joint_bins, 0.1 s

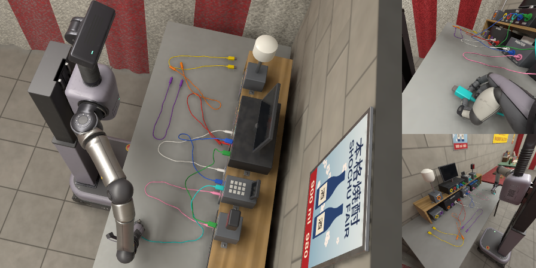R joints 96 46 -24 68 -135 78 48, 277 -407 -3, -40 27 -88, 55 84 0, 6, tips 15 25 90, 16 51 91, 5 37 55, -9 34 50. Torso joints 793. Base. Camera 524 -758 1816, -2 42 -91, 98 20 7

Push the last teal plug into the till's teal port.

138 128 124 134 124 127 129 0 129 134 124 129 123 123 128 128 128 128 129 127 129 128 128 128
